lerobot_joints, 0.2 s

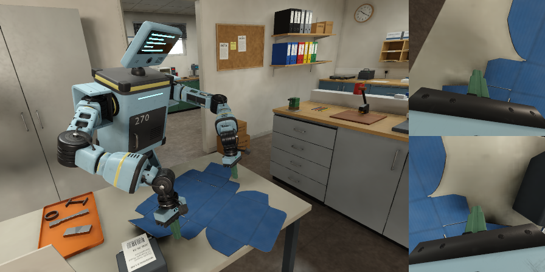R joints 92 47 -99 78 76 -61 37, 565 -351 24, 17 -2 -99, -2 -100 2, 0. L joints 94 17 -103 71 73 -66 59, 573 97 26, 18 2 -98, -2 -100 -2, 0. Torso joints 475. Base. Camera 989 -764 607, -53 77 -35, 83 55 -5
{"right_j1.pos": 92.3, "right_j2.pos": 47.2, "right_j3.pos": -99.4, "right_j4.pos": 78.3, "right_j5.pos": 76.4, "right_j6.pos": -60.9, "right_j7.pos": 37.1, "right_grip.pos": 0, "left_j1.pos": 94.1, "left_j2.pos": 16.7, "left_j3.pos": -102.5, "left_j4.pos": 71.2, "left_j5.pos": 73.1, "left_j6.pos": -66.4, "left_j7.pos": 59.3, "left_grip.pos": 0, "t1.pos": 475.1, "forward.pos": 0.0, "left.pos": 0.0, "turn_left.pos": 0.0}

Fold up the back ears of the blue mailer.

{"right_j1.pos": 91.0, "right_j2.pos": 46.5, "right_j3.pos": -99.5, "right_j4.pos": 76.9, "right_j5.pos": 75.8, "right_j6.pos": -59.5, "right_j7.pos": 36.9, "right_grip.pos": 0, "left_j1.pos": 92.9, "left_j2.pos": 16.2, "left_j3.pos": -102.7, "left_j4.pos": 69.8, "left_j5.pos": 72.2, "left_j6.pos": -65.2, "left_j7.pos": 59.0, "left_grip.pos": 0, "t1.pos": 475.3, "forward.pos": 0.2, "left.pos": 0.0, "turn_left.pos": 0.0}
